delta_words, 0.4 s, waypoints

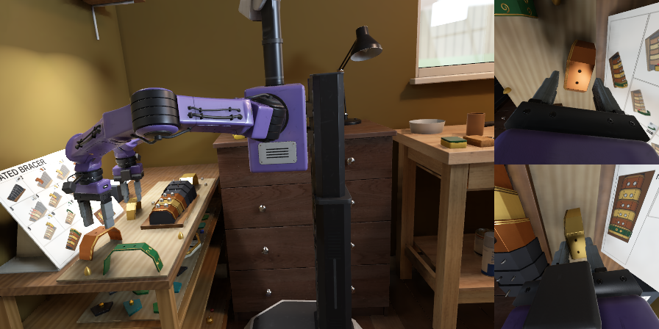R -444 374 1162, 0 100 0, -99 0 -11, 34. L -450 351 894, 0 100 0, -94 0 35, 64. Base. Camera 444, -2 24 97, 100 8 0

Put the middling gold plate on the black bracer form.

R right 1 up 2 open 3 L right 0
